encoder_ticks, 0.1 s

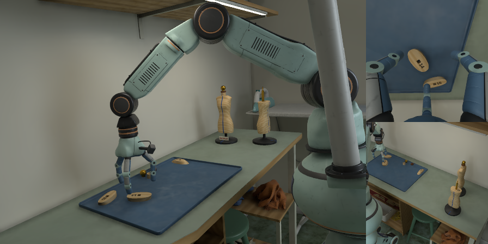R joints -30 44 82 -4 48 -28, 478 302 76, -2 2 -100, 50 87 0, 106, tips 0 -61 147, 53 31 147, -53 30 147. Torso joints 265. Base. Camera -167 889 419, 58 -79 -19, -81 -58 -9
1702,2544,2983,2006,2590,1734,106,0,-61,147,53,31,147,-53,30,147,265,0,0,2048

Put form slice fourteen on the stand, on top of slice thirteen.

1703,2544,2987,2007,2583,1734,106,0,-61,147,52,31,147,-52,30,147,265,0,0,2048
